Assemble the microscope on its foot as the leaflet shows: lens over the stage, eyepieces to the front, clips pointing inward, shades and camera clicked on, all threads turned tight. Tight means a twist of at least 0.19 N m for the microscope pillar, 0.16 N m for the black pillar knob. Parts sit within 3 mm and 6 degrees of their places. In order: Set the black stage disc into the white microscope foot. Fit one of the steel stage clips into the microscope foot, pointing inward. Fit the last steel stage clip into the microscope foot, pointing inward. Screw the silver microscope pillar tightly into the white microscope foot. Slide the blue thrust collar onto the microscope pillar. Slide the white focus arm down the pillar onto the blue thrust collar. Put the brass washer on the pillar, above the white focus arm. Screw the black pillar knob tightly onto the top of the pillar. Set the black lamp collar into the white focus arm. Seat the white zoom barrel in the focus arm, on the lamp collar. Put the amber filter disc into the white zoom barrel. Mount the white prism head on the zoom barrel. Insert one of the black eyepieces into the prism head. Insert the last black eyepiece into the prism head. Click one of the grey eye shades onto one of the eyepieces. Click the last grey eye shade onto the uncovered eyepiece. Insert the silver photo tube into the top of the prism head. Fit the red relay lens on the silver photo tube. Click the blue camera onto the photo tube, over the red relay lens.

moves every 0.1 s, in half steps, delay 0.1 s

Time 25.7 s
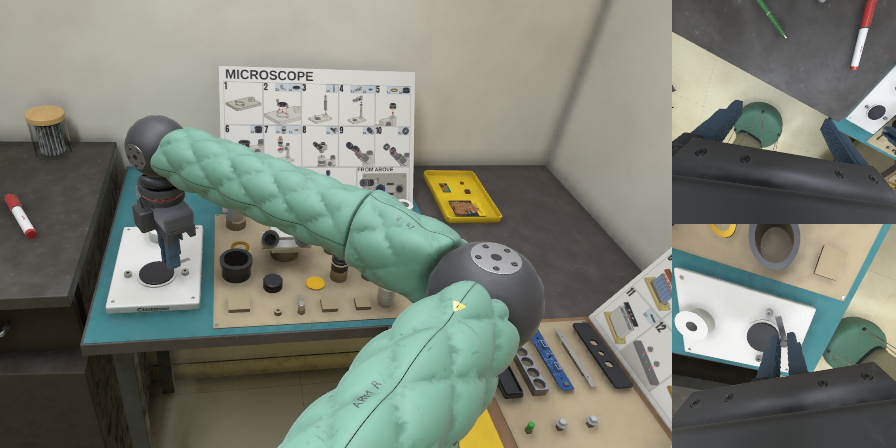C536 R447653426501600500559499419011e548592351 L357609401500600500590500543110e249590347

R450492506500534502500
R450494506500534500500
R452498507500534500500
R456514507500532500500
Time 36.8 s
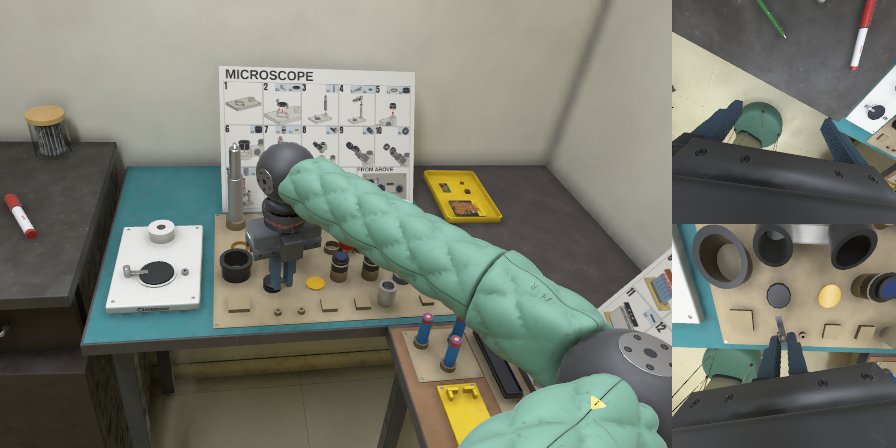C536 R492656422500600500588500548011e574593326 L357609402500600500590500543110e249589347

R459490510500466502500e468498539
R459492510502466501500
R459492508502466500500
R459494508500466500500
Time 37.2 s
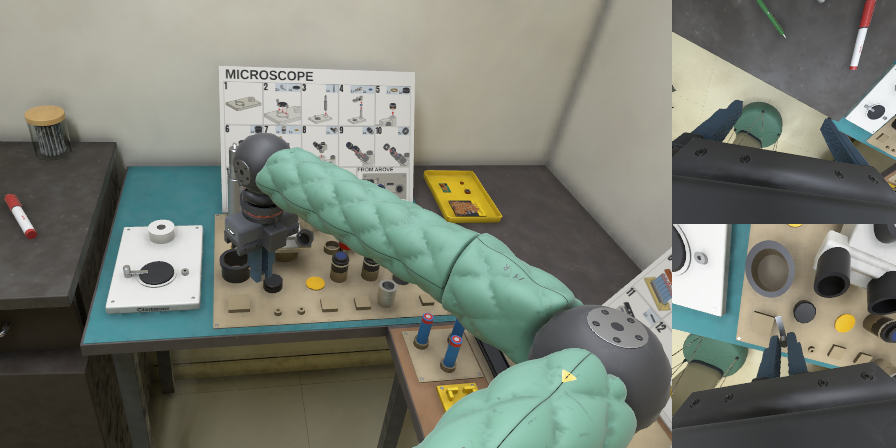C536 R483655425500600500572500569011e569593332 L357609402500600500590500543110e249589347

R459492510500464500500
R459492510500464500500
R461490509500466500500
R459490510502466500500e465496535
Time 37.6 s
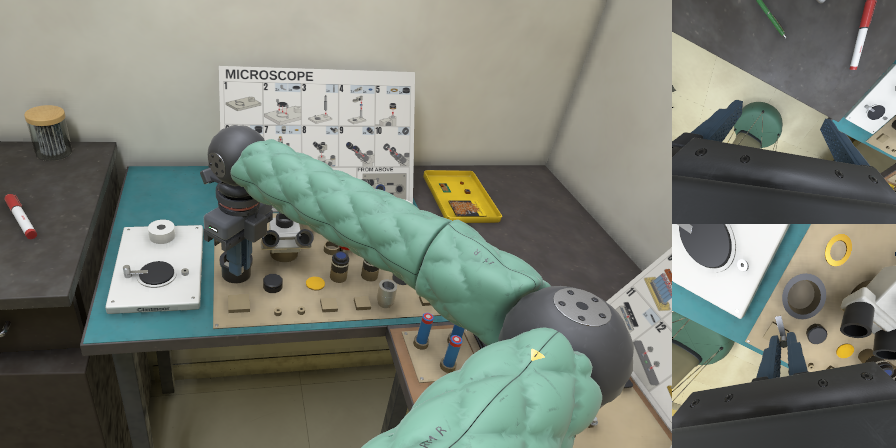C536 R474654427500600500551500586011e563593338 L357609402500600500590500543110e249589347

R461492509502466500500
R461492509500466500500
R461492509500466502500
R459492510500466502500
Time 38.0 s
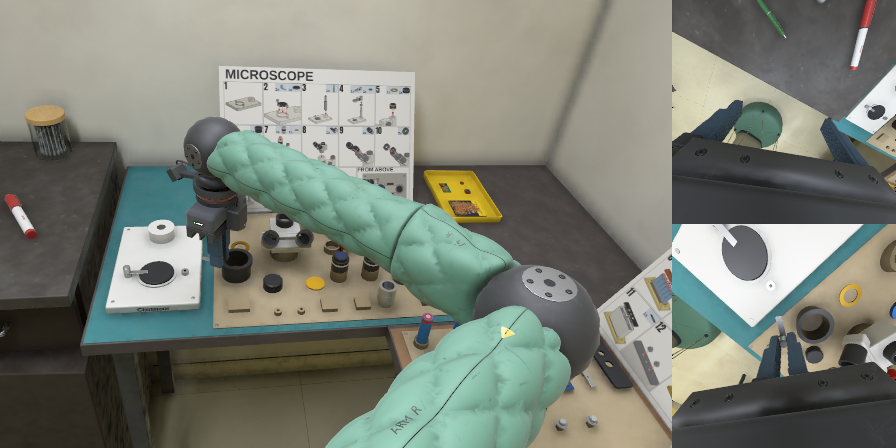C536 R465653430500600500527500596011e557592344 L357609402500600500590500543110e249589347

R461494509500466500500
R459494508500464500500
R461500508500464500500e461502532
R463516509502468500500
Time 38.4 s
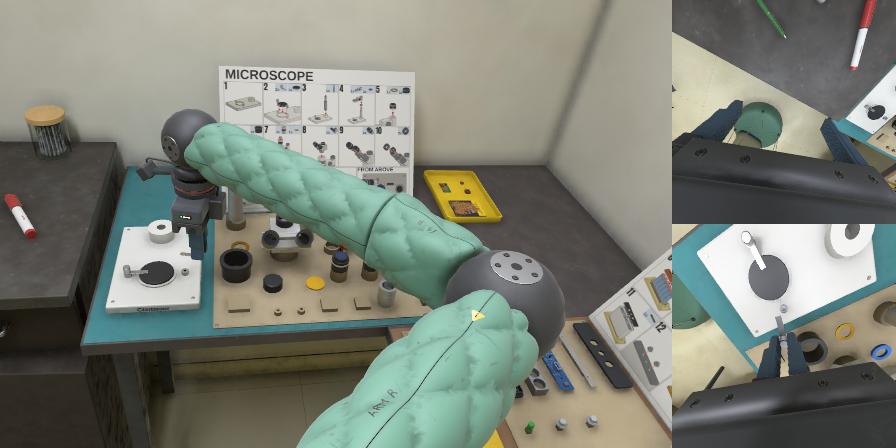C536 R456652433499600500500500600011e551591349 L357609402500600500590500543110e249589347

R471530507502474500500
R482534502500484500500
R496524501
R502510500
